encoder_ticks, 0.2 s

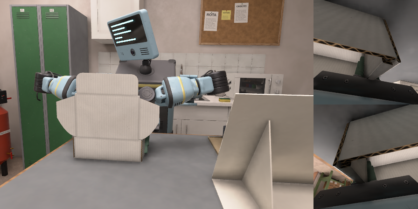R joints 133 43 -102 113 66 -74 76, 577 -188 27, 50 -2 -87, 2 100 0, 9. L joints 135 19 -104 101 -110 73 -93, 581 42 23, 49 -1 -87, 0 100 -1, 11. Torso joints 328. Base. Camera 1279 122 300, -99 -5 -15, -5 100 2
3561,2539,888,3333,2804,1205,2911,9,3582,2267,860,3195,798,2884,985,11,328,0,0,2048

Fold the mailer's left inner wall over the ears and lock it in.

3561,2543,887,3342,2784,1211,2916,24,3583,2262,852,3202,775,2887,1007,31,328,0,0,2048
